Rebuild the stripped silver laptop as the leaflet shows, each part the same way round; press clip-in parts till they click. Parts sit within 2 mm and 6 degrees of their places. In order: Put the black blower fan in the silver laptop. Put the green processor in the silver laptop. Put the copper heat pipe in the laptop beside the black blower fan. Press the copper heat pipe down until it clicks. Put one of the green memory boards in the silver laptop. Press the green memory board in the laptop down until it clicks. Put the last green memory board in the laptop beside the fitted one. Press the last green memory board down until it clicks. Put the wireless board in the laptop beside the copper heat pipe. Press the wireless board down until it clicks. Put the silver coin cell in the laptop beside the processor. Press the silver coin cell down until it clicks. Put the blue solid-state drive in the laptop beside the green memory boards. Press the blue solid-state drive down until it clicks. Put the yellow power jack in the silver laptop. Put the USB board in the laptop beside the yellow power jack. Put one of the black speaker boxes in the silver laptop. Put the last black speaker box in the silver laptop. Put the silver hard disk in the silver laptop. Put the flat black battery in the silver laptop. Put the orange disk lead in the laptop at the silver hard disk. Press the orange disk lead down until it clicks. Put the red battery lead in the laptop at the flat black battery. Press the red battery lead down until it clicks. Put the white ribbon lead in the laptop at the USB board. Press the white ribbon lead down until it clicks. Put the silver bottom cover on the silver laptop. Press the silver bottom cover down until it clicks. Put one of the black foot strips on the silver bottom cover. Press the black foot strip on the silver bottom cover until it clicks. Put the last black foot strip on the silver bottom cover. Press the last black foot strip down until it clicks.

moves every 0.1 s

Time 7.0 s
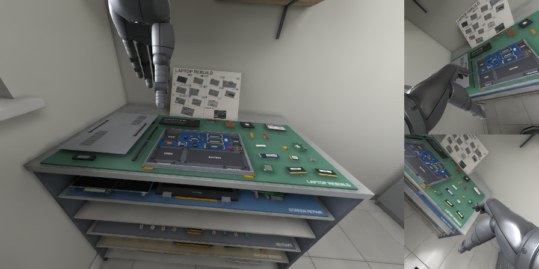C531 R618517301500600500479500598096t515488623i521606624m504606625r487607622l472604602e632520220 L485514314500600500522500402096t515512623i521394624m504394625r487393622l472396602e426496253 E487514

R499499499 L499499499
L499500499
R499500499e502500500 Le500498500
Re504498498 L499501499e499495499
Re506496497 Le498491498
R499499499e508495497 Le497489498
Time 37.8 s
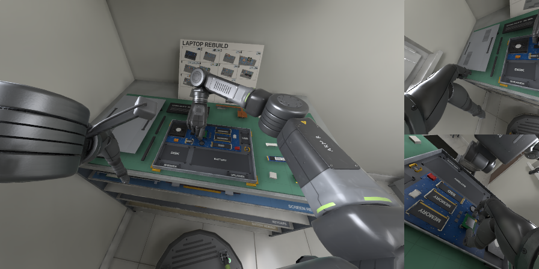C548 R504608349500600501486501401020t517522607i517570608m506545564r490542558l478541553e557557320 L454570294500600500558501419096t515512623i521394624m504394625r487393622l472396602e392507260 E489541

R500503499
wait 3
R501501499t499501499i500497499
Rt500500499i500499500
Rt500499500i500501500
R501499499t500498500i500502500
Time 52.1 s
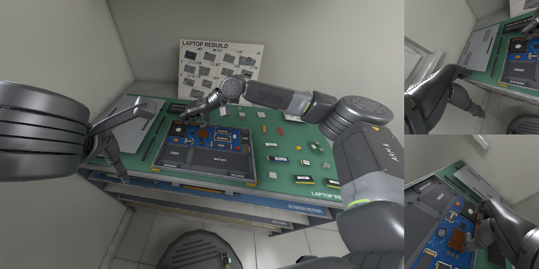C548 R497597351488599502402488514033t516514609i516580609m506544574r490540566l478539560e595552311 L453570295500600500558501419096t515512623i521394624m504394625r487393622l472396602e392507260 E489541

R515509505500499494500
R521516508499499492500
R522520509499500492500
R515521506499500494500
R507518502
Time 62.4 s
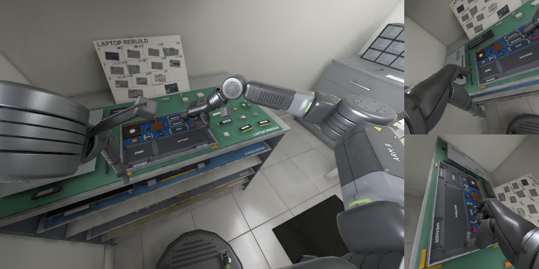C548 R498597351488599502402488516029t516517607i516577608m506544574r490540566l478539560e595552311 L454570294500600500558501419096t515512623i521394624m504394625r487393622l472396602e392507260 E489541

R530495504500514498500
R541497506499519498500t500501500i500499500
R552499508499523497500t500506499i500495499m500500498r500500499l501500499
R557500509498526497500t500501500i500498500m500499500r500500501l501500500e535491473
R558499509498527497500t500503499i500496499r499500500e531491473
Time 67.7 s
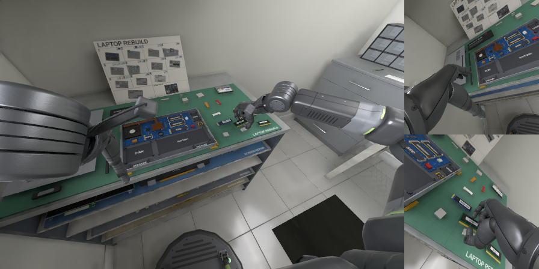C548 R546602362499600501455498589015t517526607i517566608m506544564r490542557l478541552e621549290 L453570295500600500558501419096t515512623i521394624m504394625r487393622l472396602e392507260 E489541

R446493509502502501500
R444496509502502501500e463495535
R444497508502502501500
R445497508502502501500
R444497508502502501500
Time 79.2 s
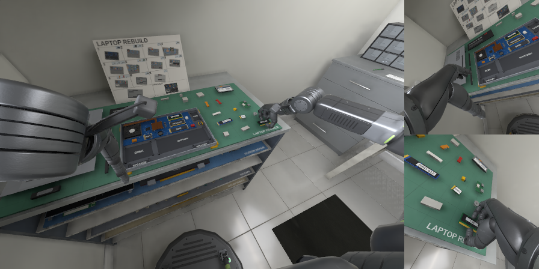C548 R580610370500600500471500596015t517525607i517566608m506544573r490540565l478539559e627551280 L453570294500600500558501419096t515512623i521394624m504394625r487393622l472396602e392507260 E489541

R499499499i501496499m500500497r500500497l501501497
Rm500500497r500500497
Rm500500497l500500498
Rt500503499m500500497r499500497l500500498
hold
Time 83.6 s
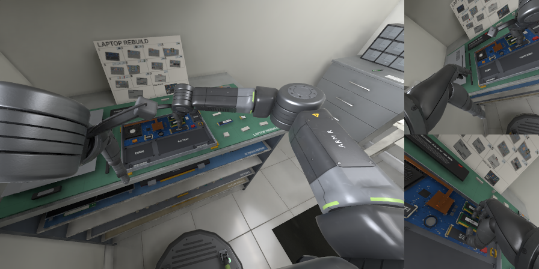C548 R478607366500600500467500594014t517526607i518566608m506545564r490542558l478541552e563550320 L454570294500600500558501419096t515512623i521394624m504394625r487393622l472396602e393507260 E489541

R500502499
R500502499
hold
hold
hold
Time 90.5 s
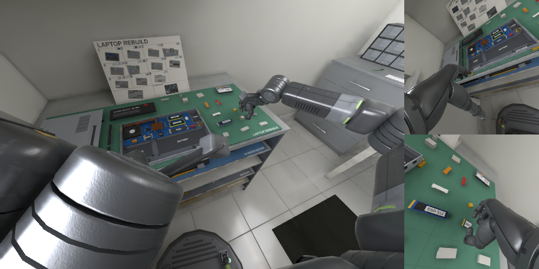C548 R556606380500600500480500598015t517526606i517568608m506543574r490541566l479539560e614549297 L476571278500600500559500419096t515512623i521394624m504394625r487393622l472396602e420493270 E489541

R500513499
R500510499
hold
R499500499
hold
hold
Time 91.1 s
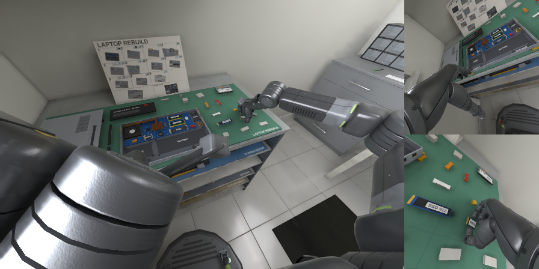C548 R556610379500600500480500598015t517526606i517568608m506543574r490541566l479539560e614551297 L476571278500600500559500419096t515512623i521394624m504394625r487393622l472396602e420493270 E489541

Rt500505500i500495500
hold
Ri500495500
Ri501495500
Rt500498499i500499499
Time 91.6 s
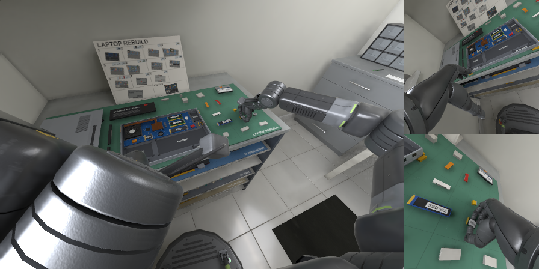C548 R556610380500600500480500598008t517530607i518563608m506543574r490541566l479539560e614551297 L476571278500600500559500419096t515512623i521394624m504394625r487393622l472396602e420493270 E489541

Rt500500499i500497498m500500498r500500498l500500498
R500499499500501500500t500502498i500497498m500500497r500500497
Ri501496499m500500497l501500497
R499499499t501503499m500500497r500500497
Rm500500497r500500497l501501497
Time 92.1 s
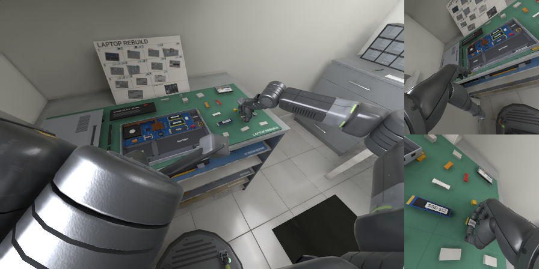C548 R556610380500600500481500598008t518530606i518562608m506543570r490540563l479539557e614551297 L476571278500600500559500419096t515512623i521394624m504394625r487393622l472396602e420493270 E489541

Rm500500497
R499498499t500502499m500500497r500500497l500500498
R499492499m500500497l500500498
R496484498
R484478494501499500500i500496498m500501498r500501498l500501498
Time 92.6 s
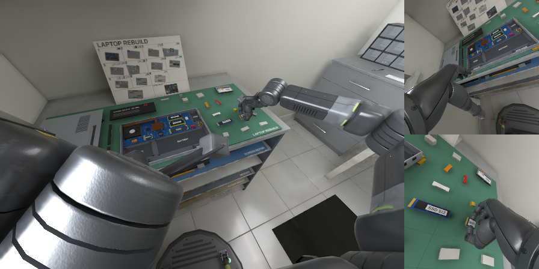C548 R556607379500600500480500598008t518530607i518562608m506543566r490540559l479540553e614550297 L476571278500600500559500419096t515512623i521394624m504394625r487393622l472396602e420493270 E489541

R470477489e491489508
R456483485500498500500
R448490483500498499500r500501499
R443496481500498500500
R443498480500498500500e471498521
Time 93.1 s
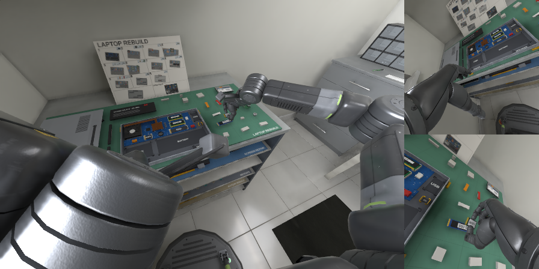C548 R535601373500600501478500597008t518530607i518562607m506544565r490542557l478541552e606547304 L476571278500600500559500419096t515512623i521394624m504394625r487393622l472396602e420493270 E489541

R444498480499498500500e470496520
R444498480500497500500e466495520
R442498480e461495520
R443498481500498500500
R443498481500498500500
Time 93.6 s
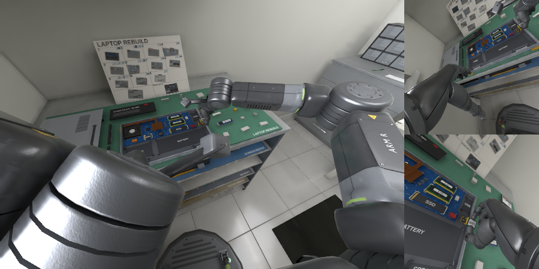C548 R504601363500600500474500596008t518530607i518562607m506544565r490542557l479541552e588545314 L477570278500600500559500419096t515512623i521394624m504394625r487393622l472396602e420493270 E489541

R444498480500498500500
R444498480500498501500e454498512
R443498480500498501500
R443498481500497500500
R443499481
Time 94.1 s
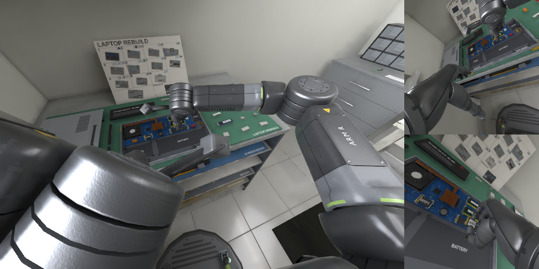C548 R476601354500600500470500595008t518530607i518562607m506544565r490542557l479541552e565545320 L477570278500600500559500419096t515512623i521394624m504394625r487393622l472396602e420493270 E489541

R444498481501498500500e447500501
R445499480501498501500e448498497
R449503482500498501500
R455507484500498501500
R472513489t500503498i501497500m500500499
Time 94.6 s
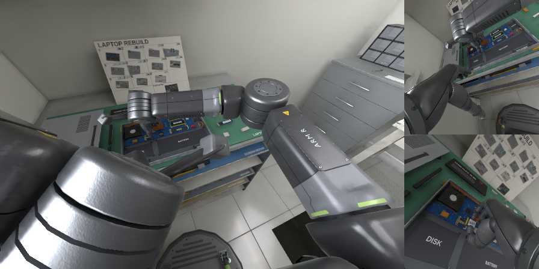C548 R451603346500600500467500594008t518530607i518562607m506544565r490542557l479541552e541546319 L477571278500600500559500419096t515512623i521394624m504394625r487393622l472396602e421493270 E489541

R487515495
R497510499
hold
hold
hold
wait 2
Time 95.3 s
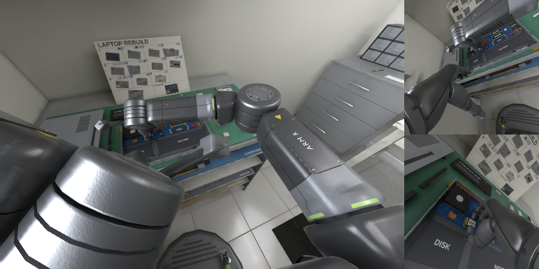C548 R449607345499600500467500594008t518531607i519562608m506544564r490542557l479541552e537549318 L477571278500600500559500419096t515512623i521394624m504394625r487393622l472396602e421493270 E489541

R502499499
R503499499
hold
R502499500
hold
hold
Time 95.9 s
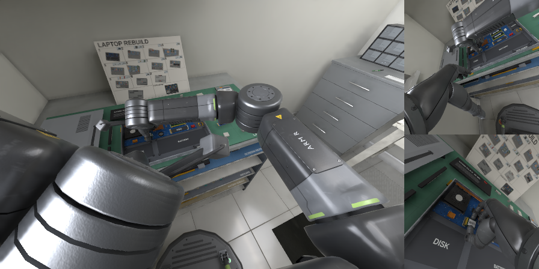C548 R450607345499600500467500594008t518531607i519562608m506544564r490542557l479541552e538549318 L477571278500600500559500419096t515512623i521394624m504394625r487393622l472396602e421493270 E489541

hold
R501500499500501499500
R501501499500502499500
R500502499
R500502499
R500502499
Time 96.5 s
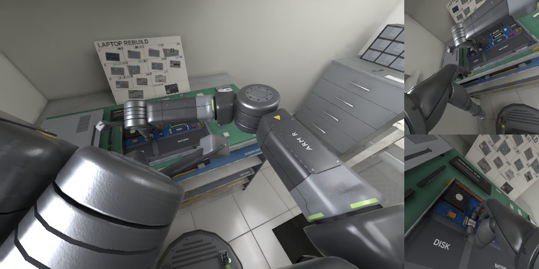C548 R450608345500600500468500595008t518531607i519562608m506544564r490542557l479541552e537550318 L477571278500600500559500419096t515512623i521394624m504394625r487393622l472396602e421493270 E489541

R501502499
hold
hold
Rt500501499i500498499
R501501500t500500501i500499500
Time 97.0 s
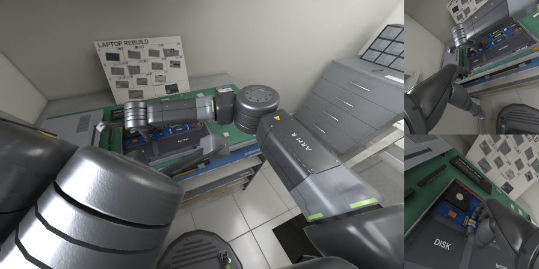C548 R450608345500600500468500595008t518531606i518563608m506544564r490542557l479541552e537550318 L477571278500600500559500419096t515512623i521394624m504394625r487393622l472396602e421493270 E489541

R501500500t500499500i500501500
R501498500t500498500i500502500
R501495500t500497501i500503500
R500492500501500500500t500496500i500503500
R499490504504500501500i499504499m500499504r500500503l500499503
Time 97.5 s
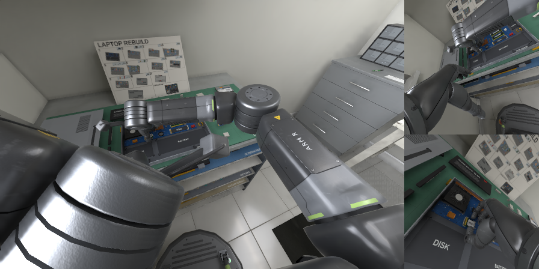C548 R450607346500600500468500595013t518528607i518566609m506544564r490542557l479541552e537550318 L477571278500600500559500419096t515512623i521394624m504394625r487393622l472396602e421493270 E489541

R497492508507500503500m500499507r500499504
R496496511508500503500m500499507e499497500
R497501510508500503500m500500506l500500502
R498503506r500500502
R500505501l500500502
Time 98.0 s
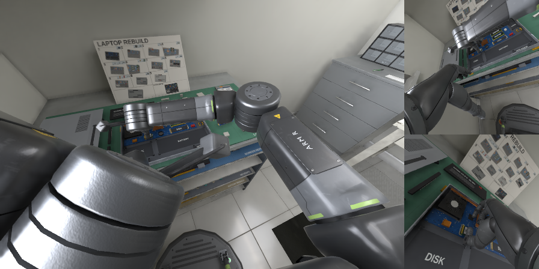C548 R448606350497599511469488594015t518526606i517569608m506543573r490541561l478540556e536549318 L477570278500600500559500419096t515512623i521394624m504394625r487393622l472396602e421493269 E489541

R500509499r500500502
R501512499m500500501r500500502l500500502
R501516500t500499501
R501518501r500500502
R501518501t501497504l501500501
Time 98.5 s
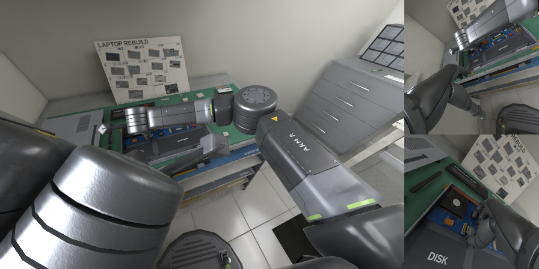C548 R447608351496599512468488594013t516528602i517569608m506543574r490541565l478540558e535551319 L477570278500600500559500419096t515512623i521394624m504394625r487393622l472396602e420493271 E489541

Rt502496506r500499502l501499501
R502510502t502495507
R502502502
R502494502t502494507e502493500
R501488501t502494506
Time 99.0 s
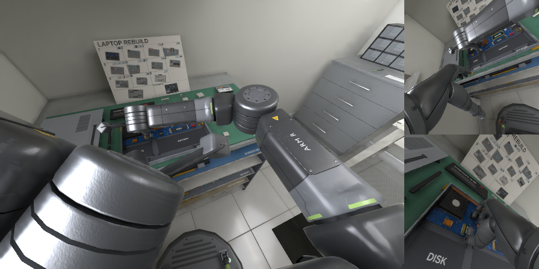C548 R448607350497599511469489594015t517527606i517569608m506543574r490540566l479539559e536550318 L477570278500600500559500419096t515512623i521394624m504394625r487393622l472396602e421493270 E489541

R501483500t501495504
R501479499t500500499
R501482498t499503497
R501487499
R501494499t499502498
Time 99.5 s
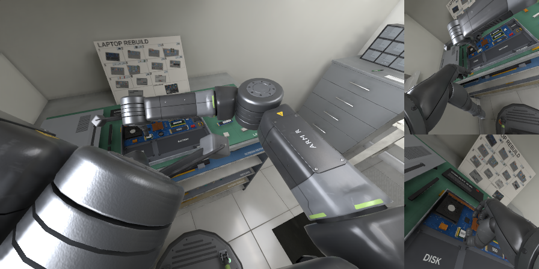C548 R448600350496599512469488594017t518524608i517569608m506543574r490540566l479539559e537546318 L477571278500600500559500419096t515512623i521394624m504394625r487393622l472396602e421493270 E489541

hold
hold
hold
R506495501i500499500
R514491503t500504499i500495499m500500498r500501498l500500499
R529491508t500501500i500498500m500501500r499500500l500501500e528493506
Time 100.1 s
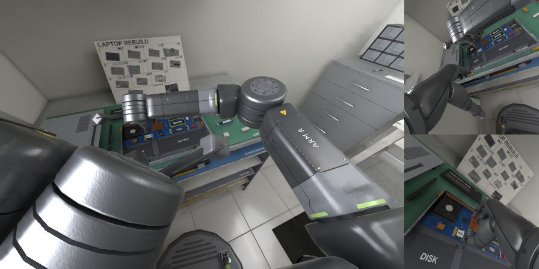C548 R450598351496599512469488594014t517526606i517567607m506543574r490540566l479539559e539545319 L477571278500600500559500419096t515512623i521394624m504394625r487393622l472396602e421493270 E489541

R541494512499499500500t501505498i501495498m500500498r500500498l500501499e540494507
R552497515498499499500t500499500i500502500m500500501r500500501l500500501e549497506
R556498515e554497502
R558499516498499500500i499503501e555498499
R559499516t500499501e554500496
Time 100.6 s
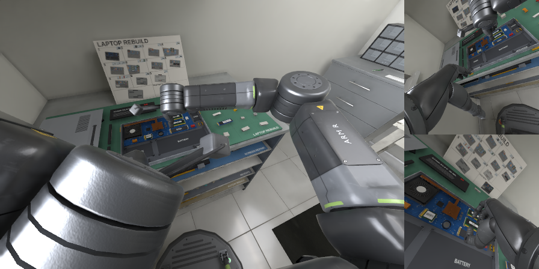C548 R474597358497599510467490594013t517527606i517567607m506543574r490540566l479539560e563543320 L477570278500600500559500419096t515512623i521394624m504394625r487393622l472396602e420493269 E489541

R558500516498499499500e551501493
R557499516e551500489
R558498517498500499500e550501486
R558499516e547503484
R557499517498499499500e544502482
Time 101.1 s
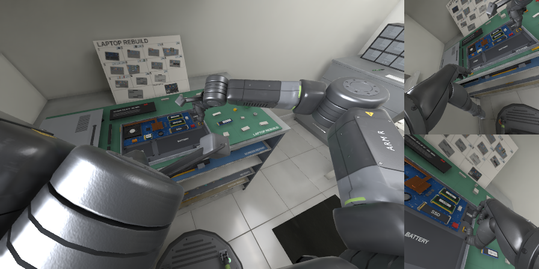C548 R503597366497600507467493594014t517527607i517567607m506543574r490540566l479539560e588543314 L477570278500600500559500419096t515512623i521394624m504394625r487393622l472396602e420493269 E489541

R556500516e539500481
R558499517498499499500
R558499516
R558499516
R556499516499500499500
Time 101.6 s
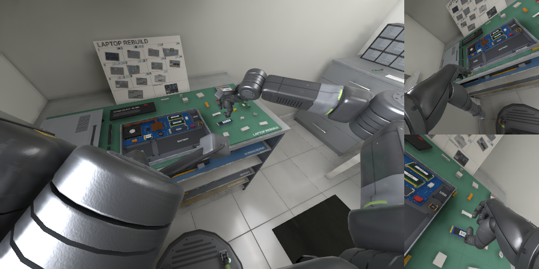C548 R532597374498600504465495594014t517527607i517567607m506543574r490540566l479539560e606545304 L477570278500600500559500419096t515512623i521394624m504394625r487393622l472396602e420493270 E489541

R556499516498499499500
R556499516e520502483
R558499516499499500500e517502485
R556499516499500499500e514502486
R553503515499500499500e510504490
